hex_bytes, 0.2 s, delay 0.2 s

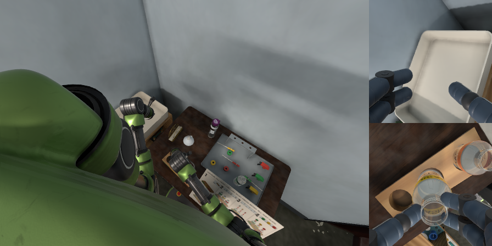R -41 863 235, 2 100 -1, 30 -1 -95, 18, tips 0 -16 145, 12 19 146, -12 18 146. L -233 632 490, -31 63 71, 72 65 -25, 40, tips 0 29 145, 12 -28 146, -12 -27 147. Base. Camera 1043, 0 86 52, 100 0 0

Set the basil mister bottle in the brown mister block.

7FD7F986F800800800FA4800800800800800800800800800800800800800800800AF4800800800800800800800800800800800800
